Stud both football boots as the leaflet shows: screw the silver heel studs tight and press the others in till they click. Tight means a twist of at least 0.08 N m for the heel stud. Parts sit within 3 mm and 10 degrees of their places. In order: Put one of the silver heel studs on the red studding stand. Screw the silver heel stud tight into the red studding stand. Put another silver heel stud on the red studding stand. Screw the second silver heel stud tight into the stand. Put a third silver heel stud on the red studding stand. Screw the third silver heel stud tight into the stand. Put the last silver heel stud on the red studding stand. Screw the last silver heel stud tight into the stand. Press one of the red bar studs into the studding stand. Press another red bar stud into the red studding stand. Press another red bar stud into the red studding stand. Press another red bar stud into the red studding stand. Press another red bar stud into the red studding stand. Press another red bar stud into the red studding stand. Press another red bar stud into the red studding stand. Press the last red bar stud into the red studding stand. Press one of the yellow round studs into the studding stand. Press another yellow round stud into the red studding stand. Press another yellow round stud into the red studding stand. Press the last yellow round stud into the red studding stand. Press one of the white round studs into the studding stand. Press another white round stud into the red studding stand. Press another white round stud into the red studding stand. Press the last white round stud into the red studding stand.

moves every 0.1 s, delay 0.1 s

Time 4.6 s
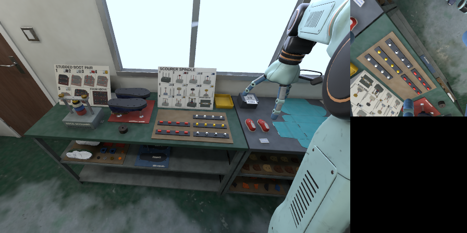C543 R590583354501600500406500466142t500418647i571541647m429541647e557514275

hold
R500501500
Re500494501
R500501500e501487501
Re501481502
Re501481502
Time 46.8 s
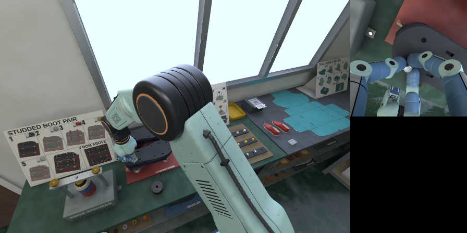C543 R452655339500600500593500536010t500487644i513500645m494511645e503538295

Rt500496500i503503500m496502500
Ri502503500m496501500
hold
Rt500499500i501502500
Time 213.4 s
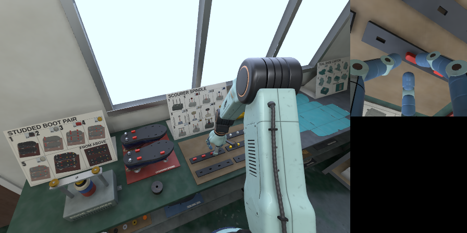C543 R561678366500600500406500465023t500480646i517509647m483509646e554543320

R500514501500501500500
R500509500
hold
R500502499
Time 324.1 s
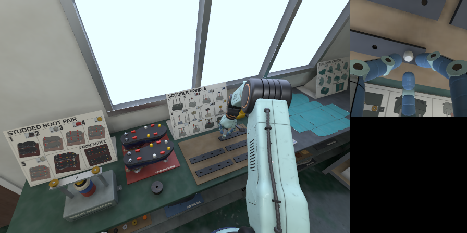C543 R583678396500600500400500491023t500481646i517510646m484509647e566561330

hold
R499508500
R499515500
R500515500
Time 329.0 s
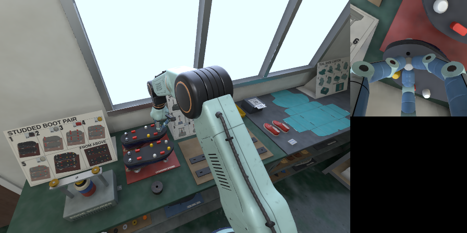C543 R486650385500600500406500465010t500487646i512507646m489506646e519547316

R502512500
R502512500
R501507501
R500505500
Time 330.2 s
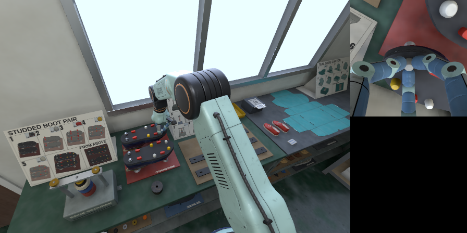C543 R487656385500600501406500465009t500488645i511507645m490506646e519549318

R500510501
R500506500
R500503500
R500500501
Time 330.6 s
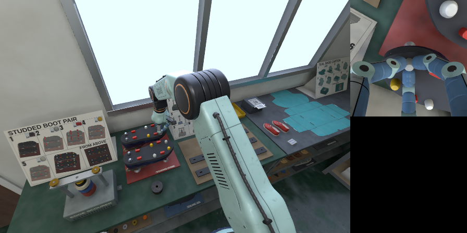C543 R487656385500600500406500465008t500488645i511507645m490506645e519549317

R500497501
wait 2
R500499500t500514493i481489488m518489488
R500500500t500505498i493496497m507496497
Rt500499500i501501500m499501500
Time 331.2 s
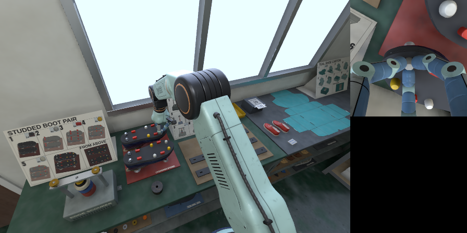C543 R487655385500600500406500465009t500488646i512507646m490506646e519549317

R501498500t500497500i502501500m498501500
R500488500t500495499i504502499m496502499
R501475499t500493500i506503500m493504500
R504463492t500494501
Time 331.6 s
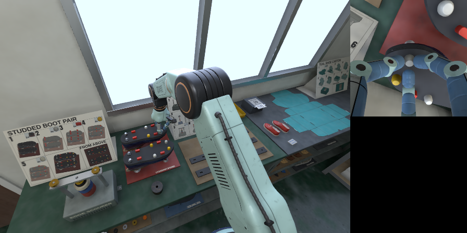C543 R487650385500600500406500465019t500483645i515509646m486508645e520546315

R509456482i503502501
R515460469t500498501
R520467459
R521472455
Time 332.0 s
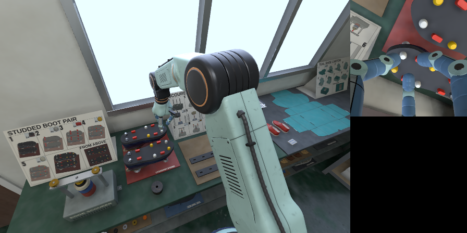C543 R493633372500600501406500465027t500479647i519511647m481511646e526531302

R521474456
R517479464
R513485474
R507492486
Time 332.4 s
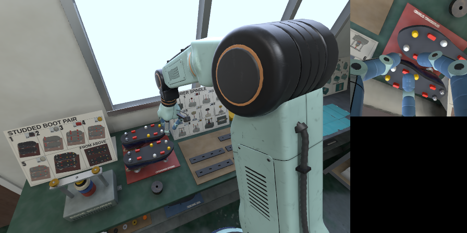C543 R500623357500600501406500465027t500479647i519511647m481511646e533520287

hold
hold
hold
hold
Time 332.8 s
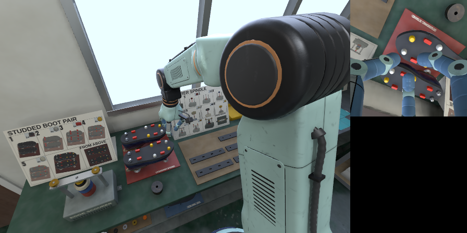C543 R501623355500600500406500465027t500479647i519511647m481511646e534519286

hold
hold
hold
hold
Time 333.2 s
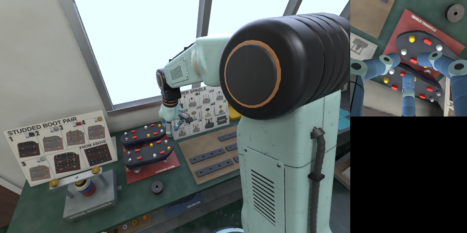C543 R501623355500600500406500465027t500479647i519511647m481511646e534519286

hold
hold
hold
hold
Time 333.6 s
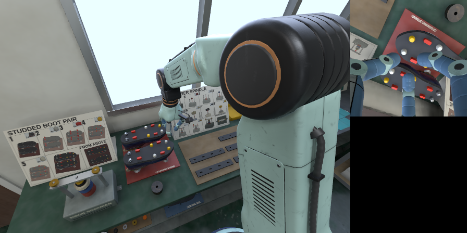C543 R501623355500600500406500465027t500479647i519511647m481511646e534519286

done
